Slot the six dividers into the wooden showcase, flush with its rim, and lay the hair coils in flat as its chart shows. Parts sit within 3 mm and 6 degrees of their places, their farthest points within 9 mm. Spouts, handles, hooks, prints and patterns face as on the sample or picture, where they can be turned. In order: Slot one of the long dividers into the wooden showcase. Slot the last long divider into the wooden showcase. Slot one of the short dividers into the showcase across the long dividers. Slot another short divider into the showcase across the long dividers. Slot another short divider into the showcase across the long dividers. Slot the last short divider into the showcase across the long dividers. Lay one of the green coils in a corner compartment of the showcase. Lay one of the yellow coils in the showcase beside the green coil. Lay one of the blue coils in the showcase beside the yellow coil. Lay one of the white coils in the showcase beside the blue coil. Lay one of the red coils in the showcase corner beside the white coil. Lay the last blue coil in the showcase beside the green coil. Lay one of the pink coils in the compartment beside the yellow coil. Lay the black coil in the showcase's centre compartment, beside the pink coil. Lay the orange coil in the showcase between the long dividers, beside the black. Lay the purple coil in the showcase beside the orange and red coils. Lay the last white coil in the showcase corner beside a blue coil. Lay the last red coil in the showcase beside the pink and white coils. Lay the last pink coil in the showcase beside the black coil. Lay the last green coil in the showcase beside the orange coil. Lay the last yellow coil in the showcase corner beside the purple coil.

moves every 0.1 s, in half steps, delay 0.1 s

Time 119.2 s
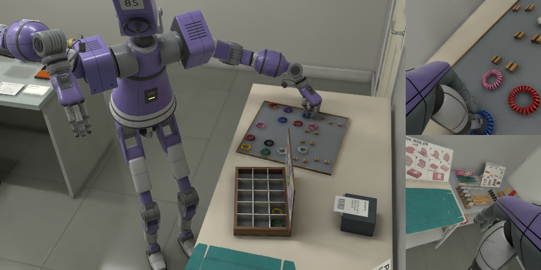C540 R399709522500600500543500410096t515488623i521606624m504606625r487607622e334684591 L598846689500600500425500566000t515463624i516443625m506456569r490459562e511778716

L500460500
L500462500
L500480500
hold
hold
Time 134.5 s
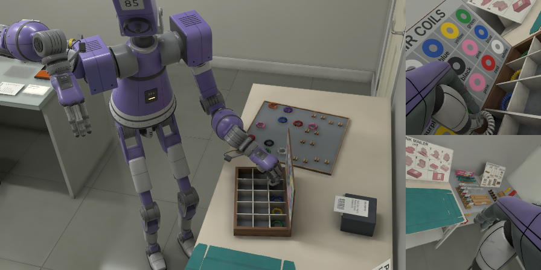C540 R399709522500600500543500410096t515488623i521606624m504606625r487607622e334684591 L546834576546588488440540569000t515464624i516445626m506456572r490460564e489809671

L512532501
L506530499
L502526499
L500520500t500497500r500500501
L500512500m500500501
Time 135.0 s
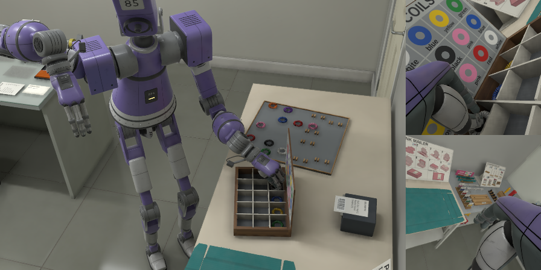C540 R399709522500600500543500410096t515488623i521606624m504606625r487607622e334684591 L548842576546588488440540569000t515463624i516445626m506456572r490460564e488809671

L501508502i500503499
Lt500499499i500501499
Lt500501499i500497499m500500501r500500501
Lt500503499i500495499m500500502
Lr500500501
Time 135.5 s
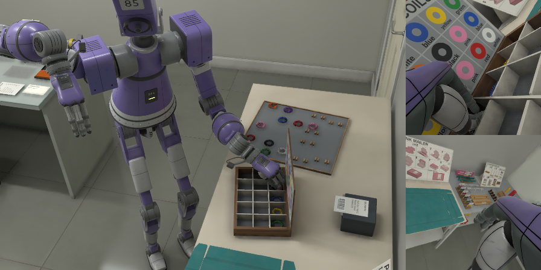C540 R399709522500600500543500410096t515488623i521606624m504606625r487607622e334684591 L549843576546588488440540569000t515464624i516443626m506456573r490460565e488809671

Lt500502500
hold
Lt500502501
hold
Lt500502500
Lt500502500
L499496498
L497480499
L495462503t501502501
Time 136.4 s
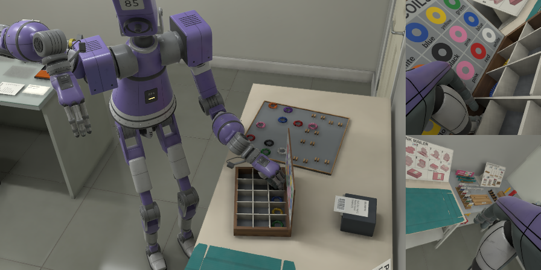C540 R399709522500600500543500410096t515488623i521606624m504606625r487607622e334684591 L549843576546588488440540570003t515466624i516440625m506456575r490460566e488809671

L491446522500498504500t501500500
L487444546503496512500t500499500
L488460575504496518500e516486564
L492484597504496522500t499500500i500499500
L497496608505496524500t500501500i499499500
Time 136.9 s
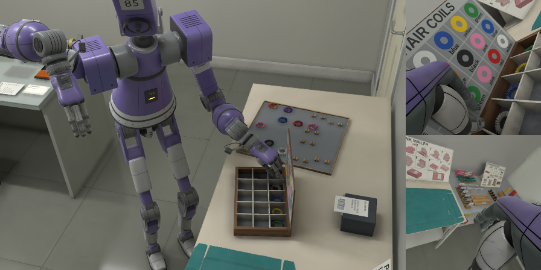C540 R399709522500600500543500410096t515488623i521606624m504606625r487607622e334684591 L546831585540591491436535569004t515467624i516440625m506456575r490460566e490808678

L503498610506496526500
L510500611505496524500
L517500607504496522500
L526500608503496521500
L530498603504498518500
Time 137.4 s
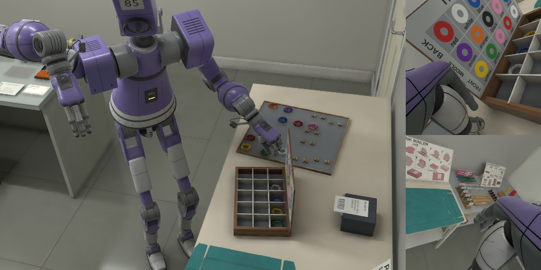C540 R399709522500600500543500410096t515488623i521606624m504606625r487607622e334684591 L547831614519598496428517568005t515468625i515439625m506456575r490460566e493798703

L537500607503498516500
L541502602503496516500
L547502601503496516500
L552500597503498514500
L557498594502498508500
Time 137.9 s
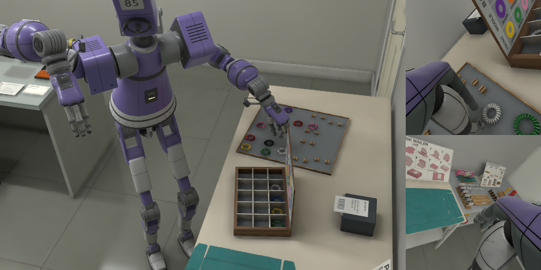C540 R399709522500600500543500410096t515488623i521606624m504606625r487607622e334684591 L557831641504600499425504566005t515468625i515439625m506456575r490460566e497781721

L562498590
L568500585
L573504580
L575514577
L570524570
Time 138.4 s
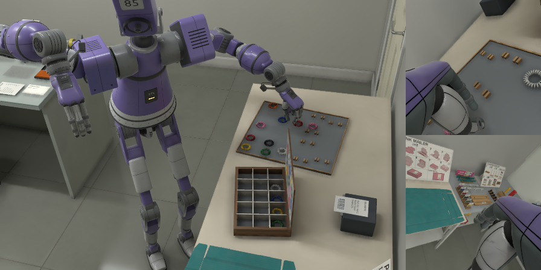C540 R399709522500600500543500410096t515488623i521606624m504606625r487607622e334684591 L574831664500600500425500566005t515468625i515439625m506456575r490460566e502767729

L549538550
L527546529500500500500
L512532512
hold
hold
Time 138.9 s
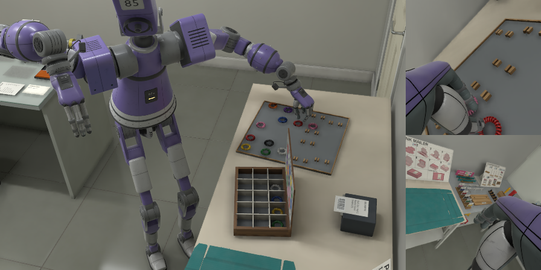C540 R399709522500600500543500410096t515488623i521606624m504606625r487607622e334684591 L586840676500600500425500566005t515468625i515439625m506456575r490460566e508767726

hold
hold
hold
L497502499
hold
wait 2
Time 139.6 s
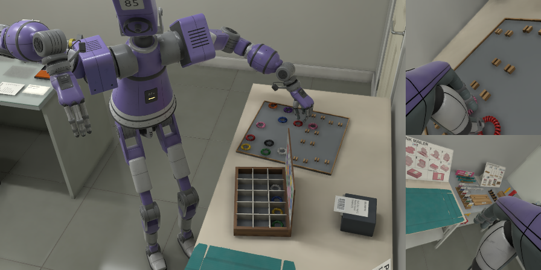C540 R399709522500600500543500410096t515488623i521606624m504606625r487607622e334684591 L586840676500600500425500566005t515468625i515439625m506456575r490460566e508767726

L500510500
L500520500
L500526500
L500526500
L500522500
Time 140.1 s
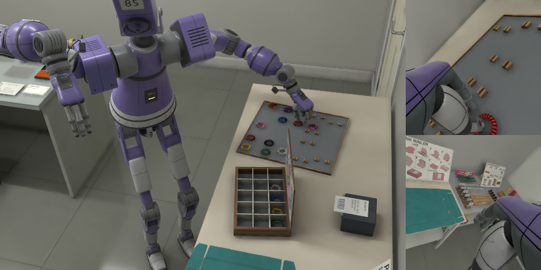C540 R399709522500600500543500410096t515488623i521606624m504606625r487607622e334684591 L586844676500600500425500566005t515468625i515439625m506456575r490460566e508768725

L500514500
L500508500
hold
hold
Lt500496500i500502500
Lt500494500i500504500
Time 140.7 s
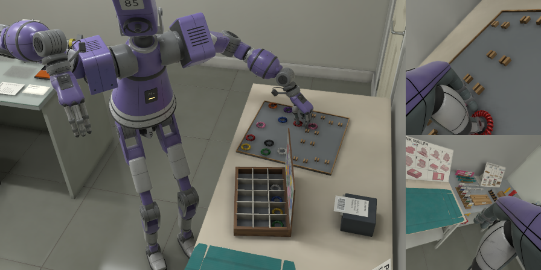C540 R399709522500600500543500410096t515488623i521606624m504606625r487607622e334684591 L586847676500600500425500566005t515468625i515439625m506456575r490460566e508770724

hold
Lt500497499i500503499m500500499
Lt501495499i501505499m500500497r500500498
Lr500500497
L500498500t500496499m500500497
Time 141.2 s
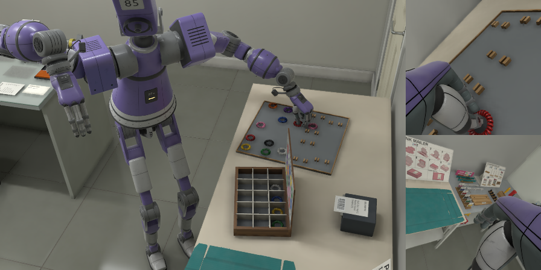C540 R399709522500600500543500410096t515488623i521606624m504606625r487607622e334684591 L586847676500600500425500566000t515463624i516443625m507456574r490460565e508770724

L500494500t500495499m500500497r500500497
L500484500m500500497r500499498
L500468500i501504499
L500458500r500499499
L500468500i500504499
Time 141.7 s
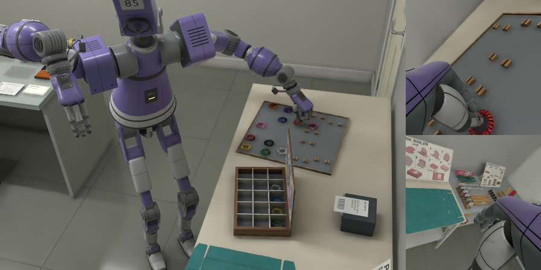C540 R399709522500600500543500410096t515488623i521606624m504606625r487607622e334684591 L586844676500600500425500566000t516462625i516443626m507456569r490459561e508768725

Lt500497499i500503499r500500501
Lm500500501
Lm500500502r500501502
Lt499498499
L496490495i500502499m500500502r500500502
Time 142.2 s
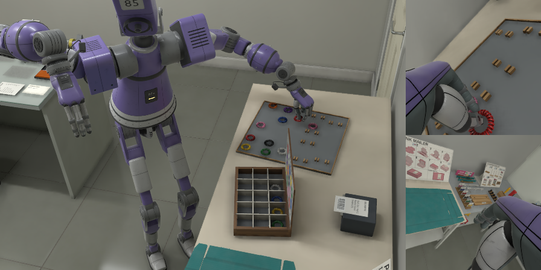C540 R399709522500600500543500410096t515488623i521606624m504606625r487607622e334684591 L586840676500600500425500566000t516462625i516443626m507456570r490459562e508767726

L488468488499500498500r500500501
L471458476500500496500t500495499i500504499
L447462455500500496500i501505499m500500499r500500499
L429476437500502496500t501494499m500500498r500500498
L425490428499502494500
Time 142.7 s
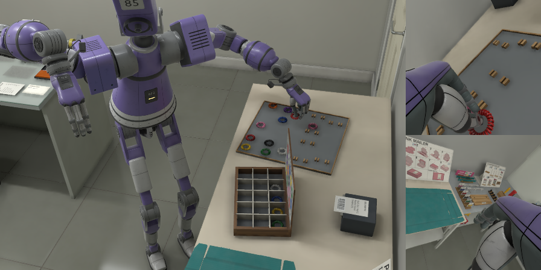C540 R399709522500600500543500410096t515488623i521606624m504606625r487607622e334684591 L580832670503600500425502566000t515462625i516443626m507456571r490459563e503765729

L425498423496502493500t500496499i500504499
L430500416496502493500i500503499
L436502411497502490500r500500501
L445502406497502486500t499497499m500500501
L452500406497504484500
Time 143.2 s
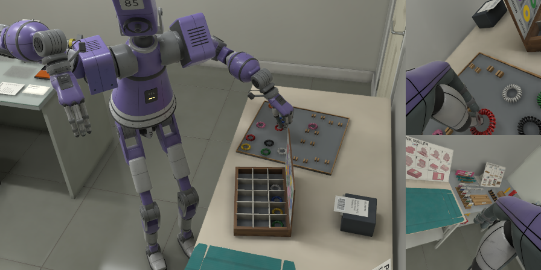C540 R399709522500600500543500410096t515488623i521606624m504606625r487607622e334684591 L561831650510599498426509567000t516462625i516443626m507456570r490459562e492778726

L455500404497504484500m500500502r500500501
L460500399497504481500t500497499i500502500
L467500396497504481500r500500501
L475500394495504480500r500500501
L484502394495504480500m500500501
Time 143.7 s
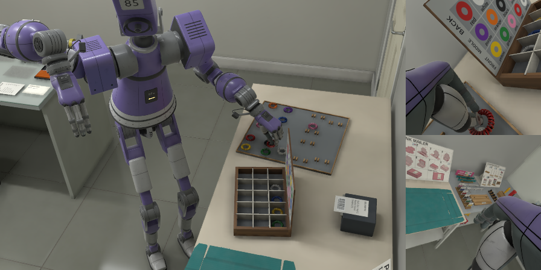C540 R399709522500600500543500410096t515488623i521606624m504606625r487607622e334684591 L549831624526597494430522568000t515462625i516443626m507456572r490459563e484796709

L491502395497504479500r500500501
L496504397497504479500e508532420
L499508407497502481500e520520437
L501516428497502484500e521512456
L500518455497502490500e515506475
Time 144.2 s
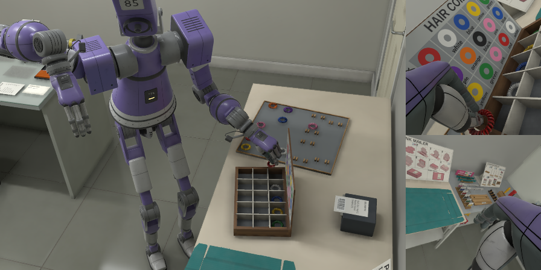C540 R399709522500600500543500410096t515488623i521606624m504606625r487607622e334684591 L547832597542590490438537569000t515462625i516443626m507456573r490459565e483807687

L499512480e509502491
L500502496
hold
hold
L507514501
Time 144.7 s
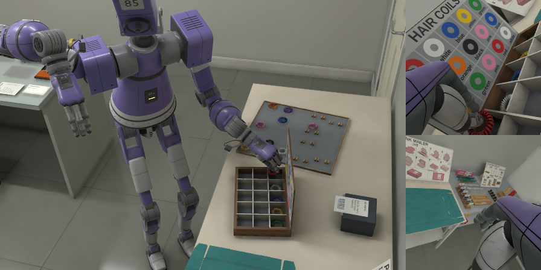C540 R399709522500600500543500410096t515488623i521606624m504606625r487607622e334684591 L547834591546588489440540569000t515462625i516443626m507456573r490459565e484808684

L513528500
L513532498
L506530499
L503526501
L501520502
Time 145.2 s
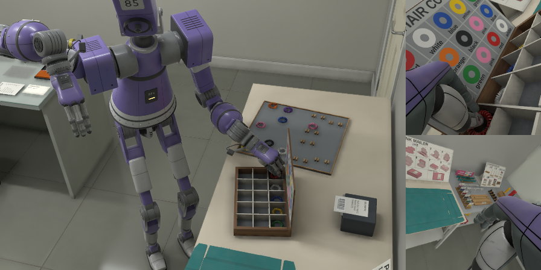C540 R399709522500600500543500410096t515488623i521606624m504606625r487607622e334684591 L549840590546588489440540569000t515462625i516443626m507456573r490459565e484808683

L500512500
L500508500
Lt500499499i500502499m500500501r500500501
Lt500502500i500499499
Lt500504500i500497499m500500502
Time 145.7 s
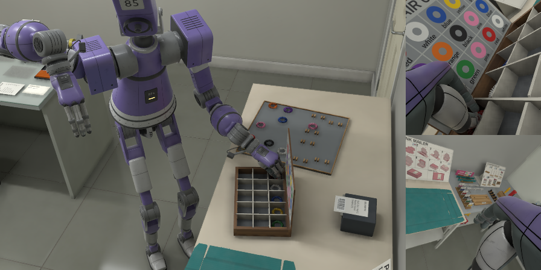C540 R399709522500600500543500410096t515488623i521606624m504606625r487607622e334684591 L549843590546588489440540569000t515462625i516443626m507456573r490459565e483808682

Lt500504500
hold
hold
Lt500502500
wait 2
L496480502t500503500
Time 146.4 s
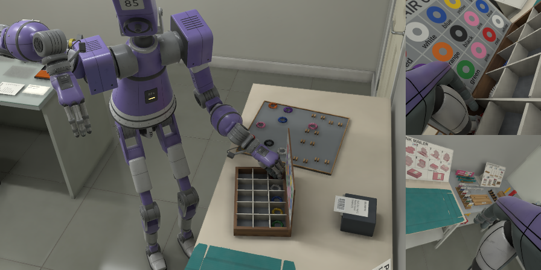C540 R399709522500600500543500410096t515488623i521606624m504606625r487607622e334684591 L549843590546588489440540569002t515466624i516440625m507456575r490459565e483808682

L495456503
L490426507500502504500t500501500
L486412518503502510500t500499500
L484420545504504518500
L483440575506504522500t501500500i499499500e539466570
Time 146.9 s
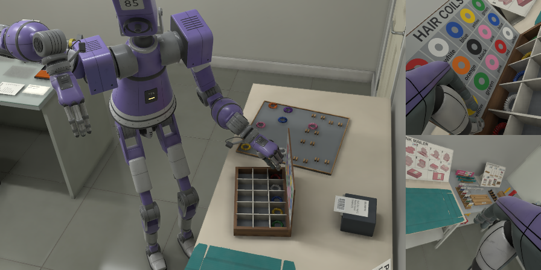C540 R399709522500600500543500410096t515488623i521606624m504606625r487607622e334684591 L547830592543590489439538570005t515468624i516440625m507456575r490459566e487807685

L484464599506504526500e529454595
L491486609506504526500i500499500
L511498613508504525500
L534500606506504522500
L555500598505504520500
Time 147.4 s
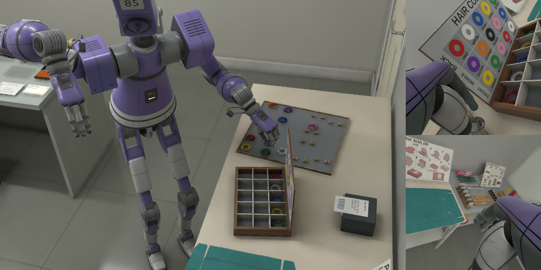C540 R399709522500600500543500410096t515488623i521606624m504606625r487607622e334684591 L545821617523597493436520574005t516468624i516439625m507456575r490459566e494794708

L569500591506504517500
L580498586506502517500
L579500579505502515500
L573500585505502515500
L563500592504502513500
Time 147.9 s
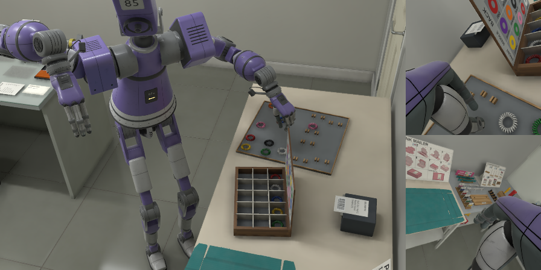C540 R399709522500600500543500410096t515488623i521606624m504606625r487607622e334684591 L563821641507600498436506577005t516468624i516439625m507456575r490459566e504774724

L546498602
L523500607502500504500
L500508609
L485522605500500500500
L481550585
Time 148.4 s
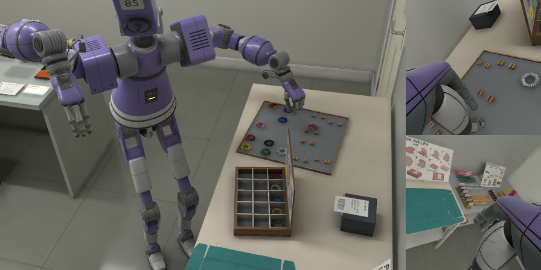C540 R399709522500600500543500410096t515488623i521606624m504606625r487607622e334684591 L573822668500600500437500578005t516468624i516439625m507456575r490459566e500764731

L485576565
L491580536
L495568518
L498540505
hold
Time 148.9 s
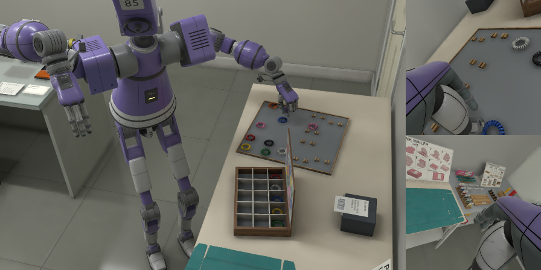C540 R399709522500600500543500410096t515488623i521606624m504606625r487607622e334684591 L570838683500600500437500578005t516468624i516439625m507456575r490459566e492769731

hold
hold
hold
L500510500
L498522501
L498528501
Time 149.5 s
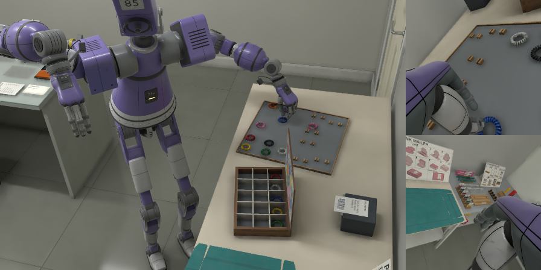C540 R399709522500600500543500410096t515488623i521606624m504606625r487607622e334684591 L570841683500600500437500578005t516468624i516439625m507456575r490459566e492770731

L498526501
L498522501
L501514502
L500506500
hold
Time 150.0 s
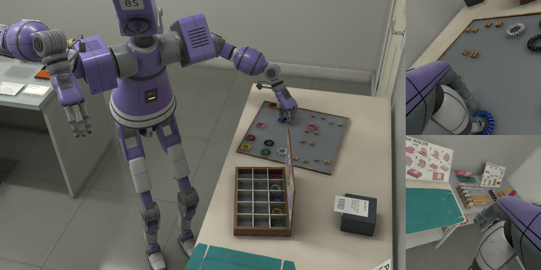C540 R399709522500600500543500410096t515488623i521606624m504606625r487607622e334684591 L569847683500600500437500578005t516468624i516439625m507456575r490459566e492773729

hold
Lt499498500i500502500
Lt499496500i500504500
hold
Lt500498500
Lt501496499i501504499m500500498r500500499
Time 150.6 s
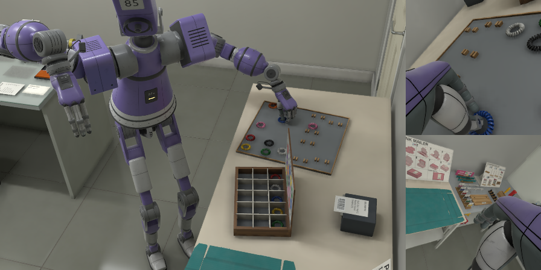C540 R399709522500600500543500410096t515488623i521606624m504606625r487607622e334684591 L569847683500600500437500578000t515465624i516442625m507456575r490459566e492774729

Lm500500497r500500498
Lm500500497r500500497
Lm500500497r500500497
Lm500500497
L500494500m500500497r500499498
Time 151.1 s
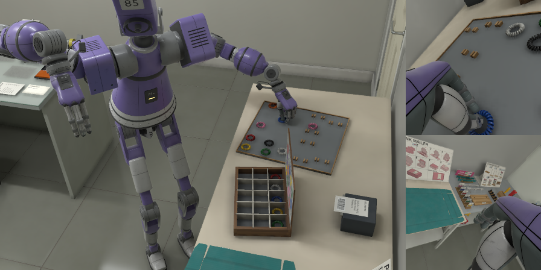C540 R399709522500600500543500410096t515488623i521606624m504606625r487607622e334684591 L569847683500600500437500578000t516463624i516444625m507456571r490459562e492774729

L500484500
L500468500
L500458500
L500468500
hold
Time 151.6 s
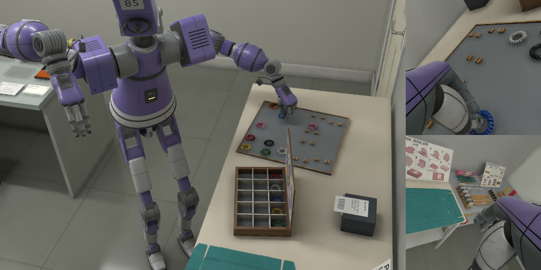C540 R399709522500600500543500410096t515488623i521606624m504606625r487607622e334684591 L569840683500600500437500578000t516463624i516444625m507456568r490458561e491771731

hold
hold
hold
L495478489
L489456474499500498500
